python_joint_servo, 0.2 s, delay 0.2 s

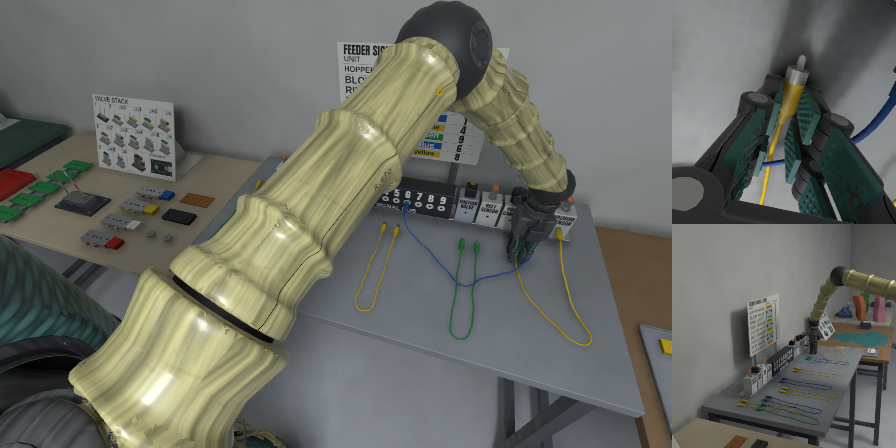R joints 109 13 -29 72 35 -44 -56, 803 -611 21, 0 1 -100, 13 -99 -1, 14. Torso joints 757. Base. Camera 114 -407 722, 64 30 -70, 37 -93 -7
arm.servo_j([1.906, 0.233, -0.506, 1.259, 0.603, -0.767, -0.984])
arm.gripper.move(0.014)
torso.move(0.757)
base.move(0.000, 0.000, 0.000)

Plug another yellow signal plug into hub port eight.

arm.servo_j([1.960, 0.203, -0.531, 1.299, 0.607, -0.791, -0.974])
arm.gripper.move(0.000)
